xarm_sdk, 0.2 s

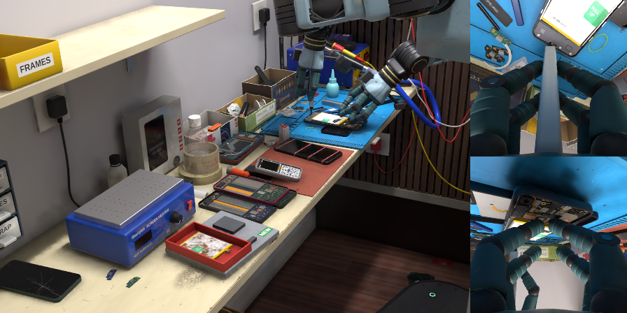R 379 -23 41, 54 47 -70, -66 75 -1, 3, tips 17 -12 129, 19 7 127, -19 17 131, -19 -16 131. L 510 4 82, 16 12 -98, -69 72 -3, 7, tips 18 12 131, 19 -11 131, -19 -3 129, -19 7 131. Base. Camera -528 1255 645, 66 -62 -42, -70 -71 -5
right.set_servo_cartesian([378.5, -22.7, 41.1, -179.6, 45.4, -138.4])
right.set_gripper_position(22)
right.move_thumb(17.2, -11.7, 128.8)
right.move_index(18.6, 7.4, 127.0)
right.move_middle(-18.6, 16.7, 130.5)
right.move_ring(-18.6, -16.5, 130.6)
left.set_servo_cartesian([510.3, 4.2, 81.7, -178.3, 11.6, -135.9])
left.set_gripper_position(52)
left.move_thumb(18.5, 12.4, 130.7)
left.move_index(18.6, -10.5, 131.2)
left.move_middle(-18.6, -3.1, 128.6)
left.move_ring(-18.6, 6.8, 130.7)
base.move(0.0, 0.0, 0.0)

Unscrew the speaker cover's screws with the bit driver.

right.set_servo_cartesian([379.3, -23.6, 32.8, -180.0, 45.0, -138.8])
right.set_gripper_position(135)
right.move_thumb(18.2, -17.4, 131.2)
right.move_index(18.6, 16.6, 131.0)
right.move_middle(-18.6, 16.2, 130.6)
right.move_ring(-18.6, -16.0, 130.8)
left.set_servo_cartesian([510.0, 5.1, 76.4, -178.4, 11.6, -132.5])
left.set_gripper_position(0)
left.move_thumb(18.4, -2.9, 124.1)
left.move_index(19.1, 14.8, 117.7)
left.move_middle(-18.6, 14.9, 117.8)
left.move_ring(-18.6, -14.9, 118.3)
base.move(-0.1, -0.1, 0.0)
